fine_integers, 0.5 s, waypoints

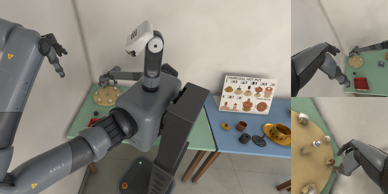R 707 -315 821, 31 -20 -93, 73 67 10, 24, tips 17 18 123, 26 74 125, 6 44 75, -13 41 67. L 360 149 1381, 0 -33 -94, -77 61 -21, 96, tips 17 13 122, 29 -106 123, 6 -107 125, -18 -107 121. Base. Camera -164 397 1678, 37 -63 -68, -84 -55 5
70709,-31452,82078,11348,25189,-777,2446,1707,1816,12338,2602,7430,12474,560,4392,7505,-1313,4061,6711,35988,14917,138082,12527,-26901,4578,9600,1690,1262,12197,2906,-10597,12349,560,-10689,12459,-1799,-10703,12099,0,0,0

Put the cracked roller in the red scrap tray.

70811,-31387,79429,11236,25238,-755,2470,1691,1748,12343,2594,7397,12484,560,4387,7433,-1334,4058,6631,36026,14925,138068,12523,-26892,4574,9600,1684,1262,12196,2906,-10596,12349,560,-10688,12460,-1799,-10703,12098,5,0,1
